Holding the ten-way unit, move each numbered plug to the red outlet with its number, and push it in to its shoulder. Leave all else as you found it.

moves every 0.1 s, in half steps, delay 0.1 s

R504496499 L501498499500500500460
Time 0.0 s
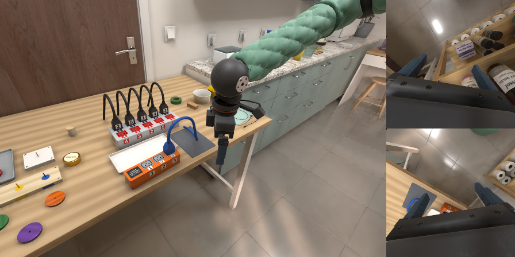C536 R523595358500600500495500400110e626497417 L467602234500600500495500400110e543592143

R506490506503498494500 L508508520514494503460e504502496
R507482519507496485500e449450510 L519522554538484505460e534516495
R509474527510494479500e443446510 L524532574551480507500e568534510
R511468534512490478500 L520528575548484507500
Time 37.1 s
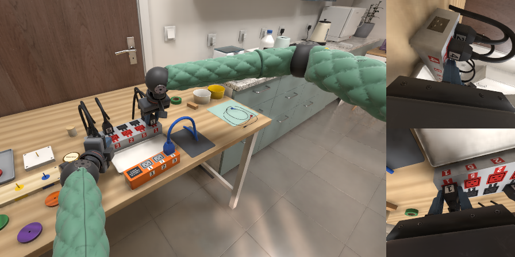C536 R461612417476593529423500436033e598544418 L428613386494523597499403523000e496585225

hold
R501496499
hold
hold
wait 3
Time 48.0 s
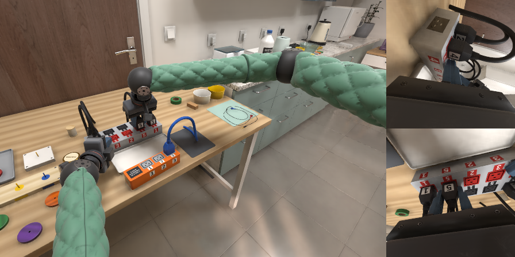C536 R450611409477593529423501436033e586549416 L428613386494523597499403523000e497585226

R500540500
L504538504
R500522500
R500508500
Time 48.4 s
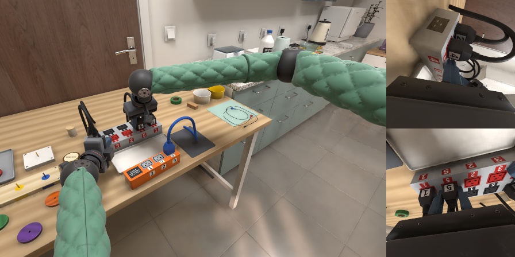C536 R450612409476593529423500436033e586549416 L428613386494523597499403523000e497585226

R500500500
R499494499
R500492497 L503538503
hold
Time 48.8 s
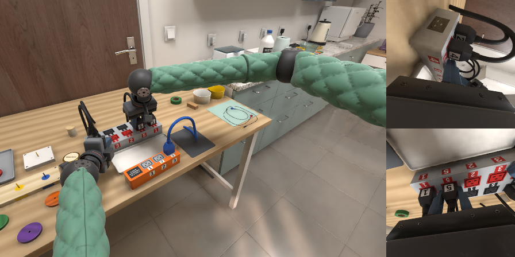C536 R450612409477593528423501436033e586549416 L428613386494523597499403523000e496585225

hold
R501496499
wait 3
R501496499500500500510
hold
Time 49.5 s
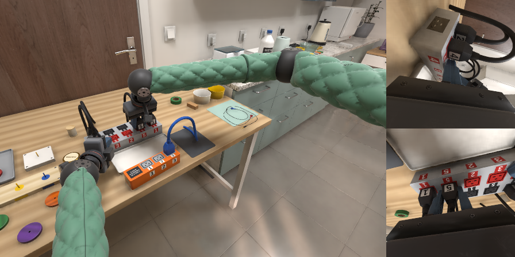C536 R450612409477593528423501436033e586548416 L428613386494523597499403523000e496585225

hold
hold
R503492497
R507474490
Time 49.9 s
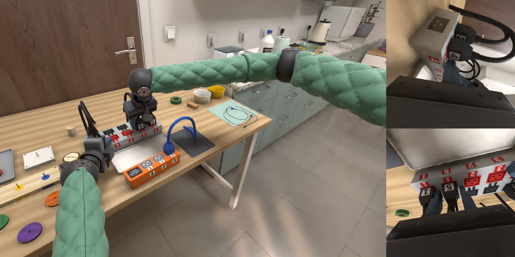C536 R450611409477593528423501436043e586548416 L428613386494523597499403523000e496585225

R509452478499494499500
R504436463499474499500
R495436455499456499500
R484452454499442499500
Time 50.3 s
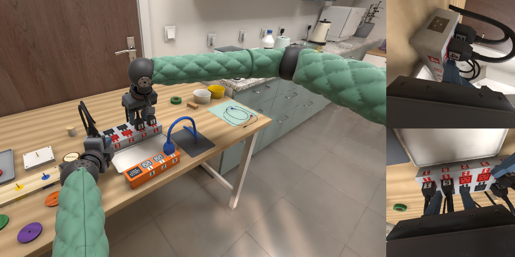C536 R451599402473593523436501423043e589546417 L428613386494523597499403523000e496585225

R474472458499436499500
R468484461500434500500
R468490461500434500500
R470490463499434499500
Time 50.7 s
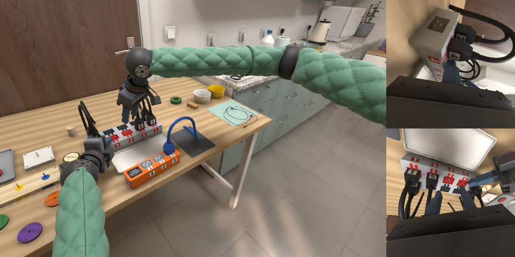C536 R445595394466594508479501402043e586546417 L428613386494523597499403523000e496585225

R470488463500434497500
R470488463499434499500e461508491
R468490467499434499500e456506489
R465490472500434500500
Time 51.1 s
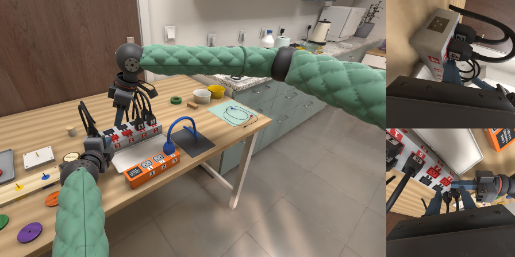C536 R438593386468594491528500404043e579547415 L428613386494523597499403523000e496585225

R458492488500438500500
R443494516500448500500
R434500541500464500493
R435510557501482499500
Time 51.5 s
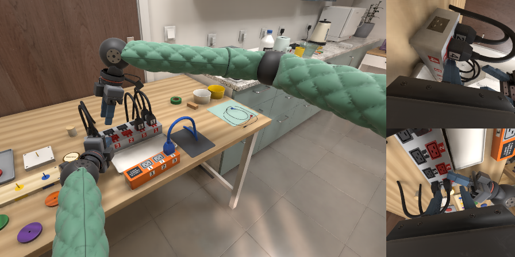C536 R426592388474594479562500421037e566551410 L428613386494523597499403523000e496585225

R445522555
R463540530501500501500
R479552507e473514487 L504538504
R486552494e478516488
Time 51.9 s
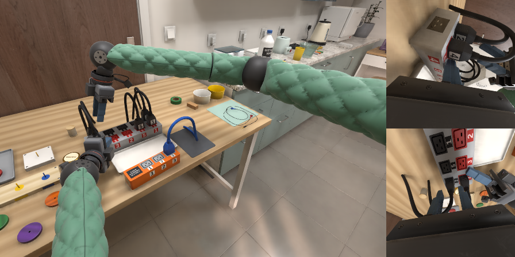C536 R417601395475594479564500423036e557554406 L428613386494523597499403523000e496585225

R487540490
R486532486
R486524486 L503538503
R485520487
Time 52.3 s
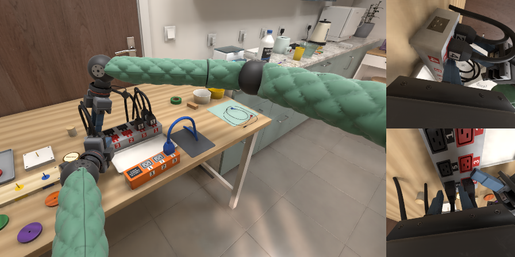C536 R414608393475595479564500423036e554557405 L428613386494523597499403523000e496585225

R487516490
hold
R497502497500500500476
hold
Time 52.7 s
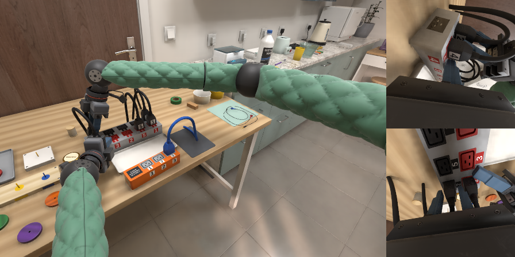C536 R412610392474594479564500423036e553558404 L428613386494523597499403523000e496585225

R501500499 L504538504
R501500499
hold
L503538503
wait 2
R501494499
R501490499
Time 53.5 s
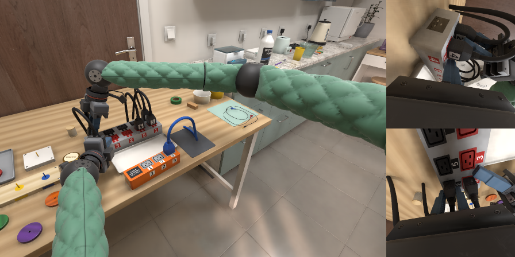C536 R412610392474594479564500423025e553558404 L428613386494523597499403523000e496585225

R501484499
R501478499
R501472499
R501466499
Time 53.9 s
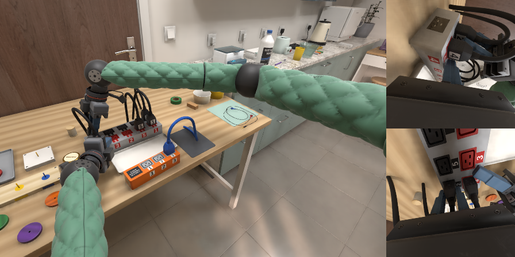C536 R412610392475595479564500423025e553558404 L428613386494523597498403523000e496585224

R501462499
R501468499
R503490500
hold
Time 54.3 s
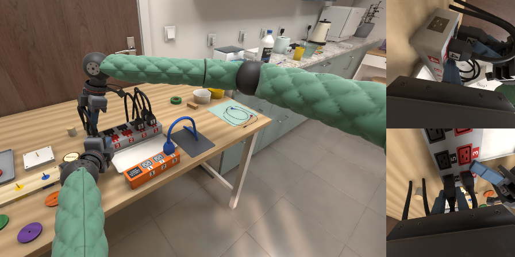C536 R412604391474594479564500423025e553556404 L428613386494523597499403523000e496585225

R500502500
hold
R501496499
R504480502
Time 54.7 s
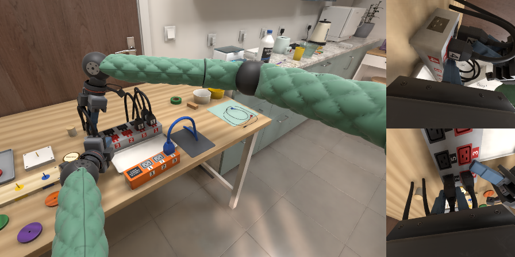C536 R412604391475594479564500423025e553556404 L428613386494523597499403523000e496585225

R508462506
R514440512
R520426515e506474506
R520408512e503466506
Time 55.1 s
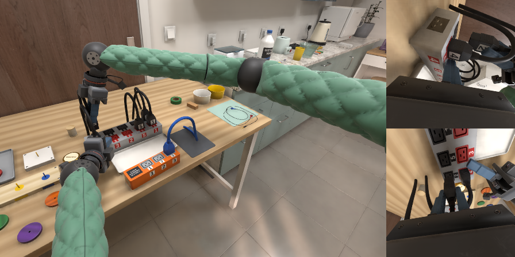C536 R415593394474594479564500423025e555552406 L428613386494523597499403523000e496585225

R518396507
R525398512
R539414523
R564450538
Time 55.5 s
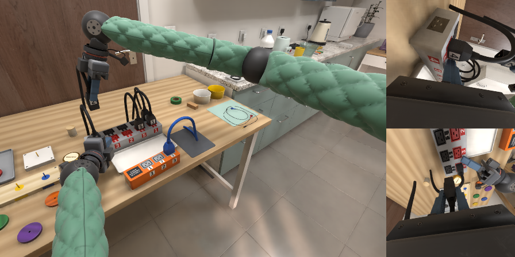C536 R421573397475594479564500423025e559546408 L428613386494523597499403523000e496585225

R583494540
R579542519 L504538504
R557574487
R534590475e537514509
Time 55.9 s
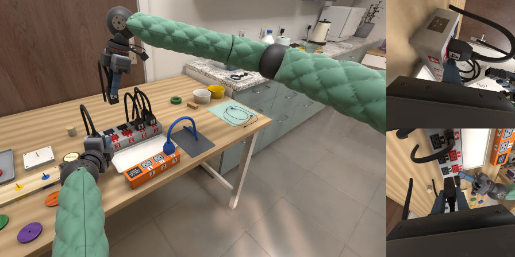C536 R436580401474594479564500423025e575546414 L428613386494523597499403523000e496585225

R517590481e521510505 L501538501
R509588489e506518500
R504582496e500524497
R504562502e497518497 L503538503
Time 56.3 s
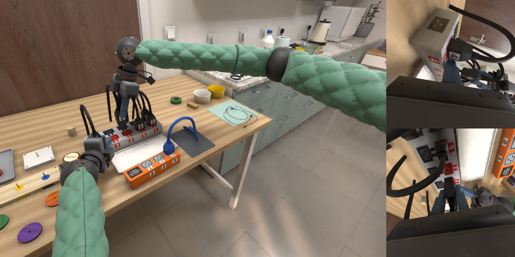C536 R438599398475594479564500423025e578549414 L428613386494523597499403523000e496585225

R507538504e499512499
R510516507e503506500
R513506507
R508500506 L504538504
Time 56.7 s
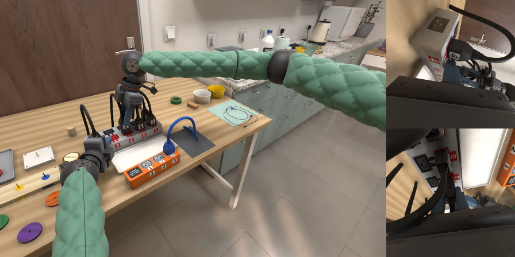C536 R440604400475594479564500423025e580549415 L428613386494523597499403523000e496585225

hold
hold
L503538503
R501498499499500501500
hold
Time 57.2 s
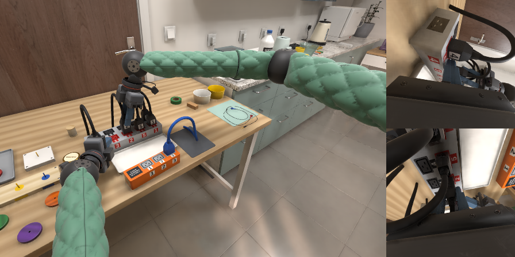C536 R440604400475594479564500423025e581549415 L428613386494523597499403523000e496585225

hold
R500502500
R500506500
R500510500
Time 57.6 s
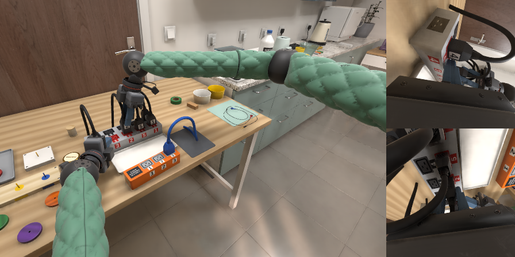C536 R440605400474594479564500423025e581549415 L428613386494523597499403523000e496585225

R501512499
R501514499
R500516500
R500520500500500500500
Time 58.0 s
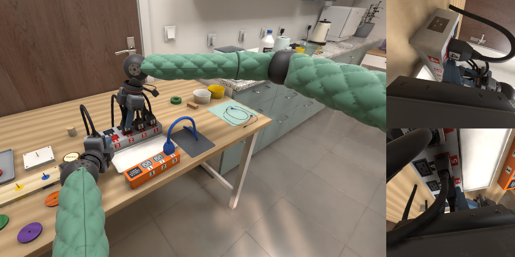C536 R440607400474594479564500423025e581550415 L428613386494523597499403523000e496585225

R500528500
R500536500
R500540500
R500542500
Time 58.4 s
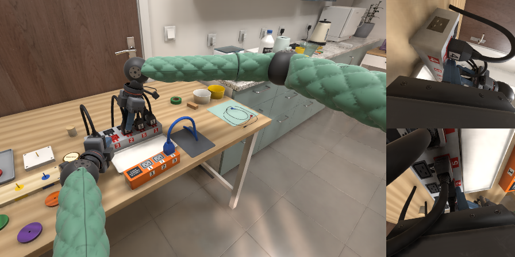C536 R440610400473594479564501423025e581551415 L428613386494523597499403523000e497585226

hold
R500524500
R500510500
R500502500
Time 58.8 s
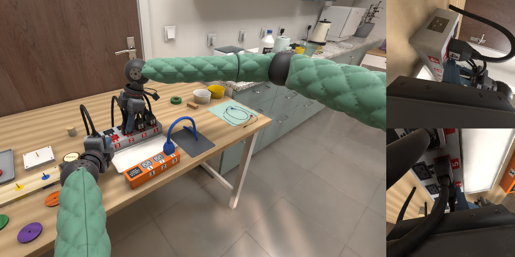C536 R440610400474594479564501423025e580551415 L428613386494523597499403523000e497585226

R500496500
R501494499
hold
hold
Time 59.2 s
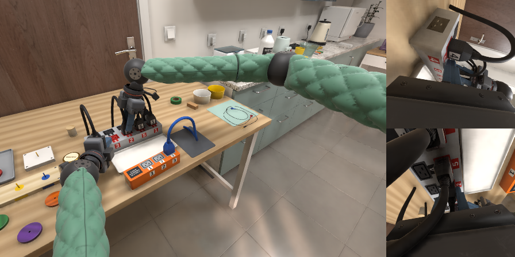C536 R440610400474594479564500423025e581551415 L428613386494523597499403523000e496586225

R500494500500500500511
hold
hold
hold
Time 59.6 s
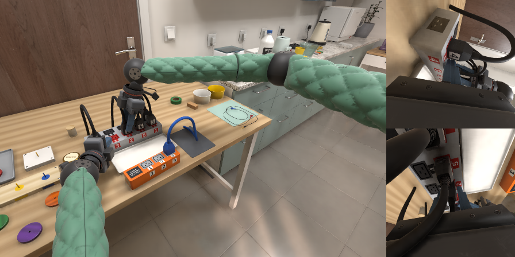C536 R440610400474594479564501423036e581551415 L428613386494523597499403523000e496585225

R503488500 L504530502
R503466500 L504514502
R508442503 L506498500
R517424509 L506480500490498498500
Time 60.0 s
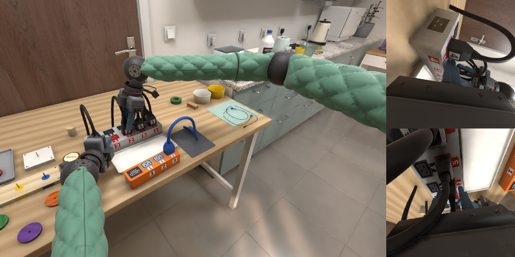C536 R440606401474594479564500423036e582549415 L428613386494525597498403525000e495584223

R537424498 L510470504490494501500
R563436470 L517470509490488501500e487438518
R584458472 L520482509489484500500
R593478508 L517488509487482498500
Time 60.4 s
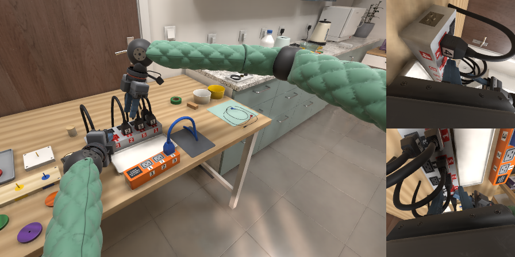C536 R450593399474594479564501423036e594543418 L430610389488531594496405531000e489569222

R591496546499500499500 L514500509490484498500
R588504568 L511508509492488500500
R562506579 L511514509494494500500
R521504591501500499500 L507510502
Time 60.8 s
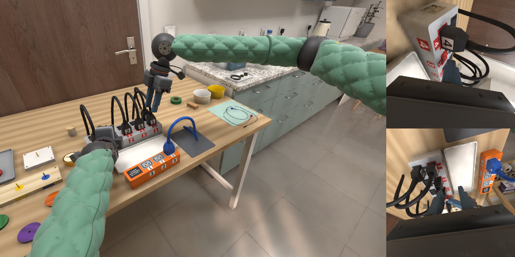C536 R468592409474594479564500423036e610536419 L432611391479537590492407536000e488554227

R481506590 L504510496
R452512582 L502508496
R451524558 L506510500
R464542529 L507516504
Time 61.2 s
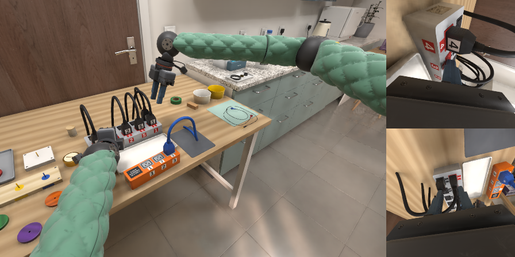C536 R463594428475594479564500423036e601541419 L432613391479537590491407536000e488557227

R476552504e452520496 L506524506
R479554492e462520495 L505532509e535572533
R480542491 L503538509e535568533
R485540490 Le532552533
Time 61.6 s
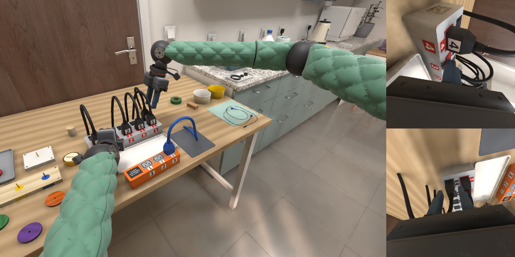C536 R458604429475595479564500423036e595544418 L432613391478535591492406534000e490564227

R483528488
R482522487
R486514488
R494508494
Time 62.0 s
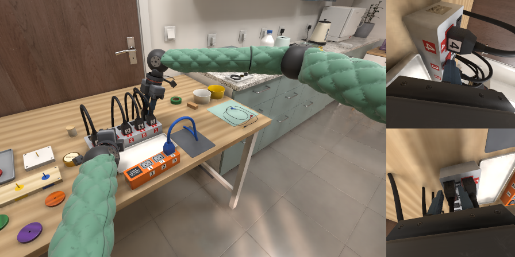C536 R454610426475595479564500423036e592546418 L432613391479534592492406533000e490566227

hold
hold
R501502499500500500476
hold
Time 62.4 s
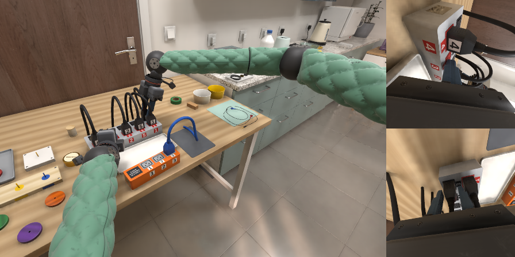C536 R454610426474594479564500423036e592546417 L432613391479533592492406533000e490566227

hold
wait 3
R501496499
R501492499
R501486499
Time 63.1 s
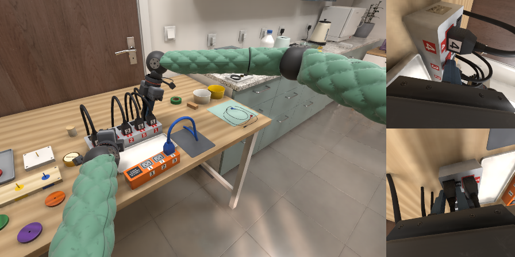C536 R454610426474594479564500423025e592546418 L432613391479533592492406532000e490566226

R501480499
R501474499
R501468499
R501464499
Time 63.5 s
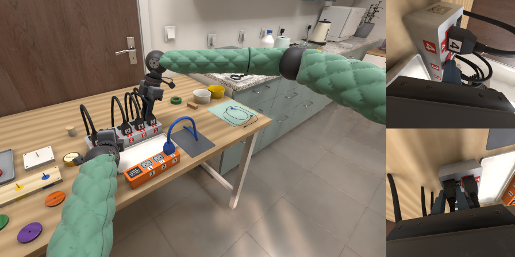C536 R454609426475595479564500423025e592546418 L432613391478533592492406532000e490565226

R501464499
R503482500
hold
hold
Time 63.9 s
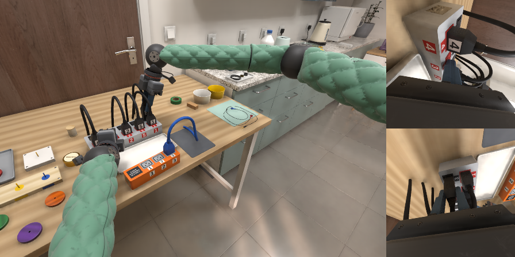C536 R454604426475594479564500423025e592545418 L432613391479533592492406533000e490566227

R500500500
R500496500 L503536509
R503480500 L506526506
R507462504 L507514502
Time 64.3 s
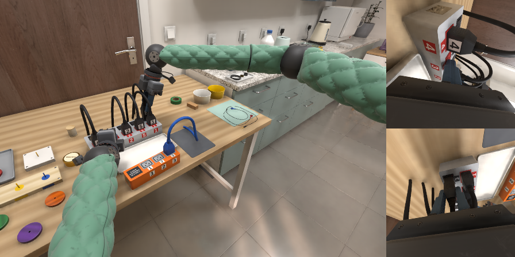C536 R454603426475594479564500423025e593545418 L432613391478534592492406533000e490565226

R515440510 L510506493
R521422510 L514502483
R523402506 L518502472
R520390500 L521502464493504498500
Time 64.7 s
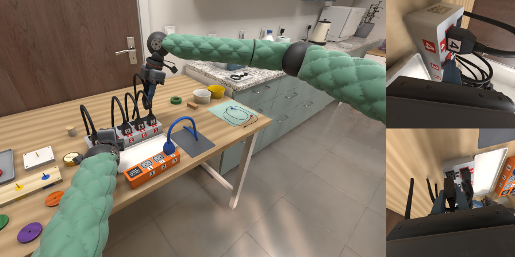C536 R457590429475594479564500423025e597542419 L432613390478535591492406534000e487555224

R506386492 L516504465493508498500
R486402477500500500500e460492496 L506504475496510498500
R457436455e435502490 L499500484499510499500
R432470438 L497500489499510499500
